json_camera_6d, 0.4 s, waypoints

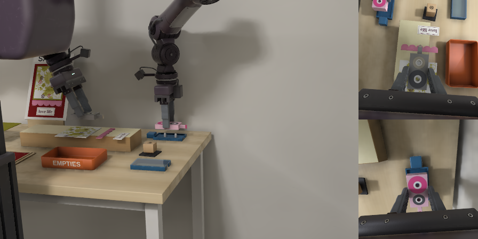R -33 8 1519, 4 97 24, 26 -24 93, 39. L -277 -25 1441, 43 89 11, -27 24 -93, 39. Base. Camera 1223, -3 -97 -24
{"right": {"position": [-0.033, 0.008, 1.519], "rotation": [-0.964, -0.028, 0.266, 0.265, -0.241, 0.934], "gripper": 0.039}, "left": {"position": [-0.277, -0.025, 1.441], "rotation": [0.860, -0.378, -0.343, -0.267, 0.240, -0.933], "gripper": 0.039}, "base": [0.000, 0.000, 0.000]}

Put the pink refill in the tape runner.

{"right": {"position": [-0.029, 0.026, 1.523], "rotation": [-0.963, -0.025, 0.267, 0.264, -0.244, 0.933], "gripper": 0.035}, "left": {"position": [-0.277, -0.025, 1.441], "rotation": [0.860, -0.377, -0.343, -0.267, 0.240, -0.933], "gripper": 0.036}, "base": [0.000, 0.000, 0.000]}
